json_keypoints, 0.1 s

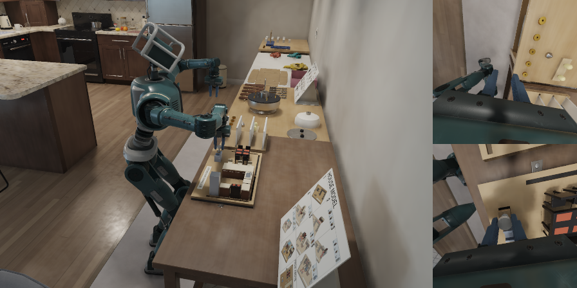R 357 -149 72, -1 0 -100, 98 -22 -1, 27. L 350 361 188, -1 1 -100, 95 -32 -1, 30. Base. Camera 252 -1637 855, 5 89 -46, 100 -5 1
{"right": {"points": [357.7, -149.0, 191.5, 334.3, -143.9, 71.7, 379.7, -154.3, 71.4]}, "left": {"points": [350.6, 359.6, 307.8, 373.6, 353.3, 187.6, 326.4, 369.4, 188.1]}, "base": [0.0, 0.0, 0.000]}

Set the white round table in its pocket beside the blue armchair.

{"right": {"points": [357.4, -147.9, 182.5, 337.4, -143.7, 62.6, 377.3, -152.7, 62.5]}, "left": {"points": [350.6, 359.4, 308.0, 373.5, 353.0, 187.8, 326.3, 369.1, 188.3]}, "base": [-0.1, -0.2, 0.000]}
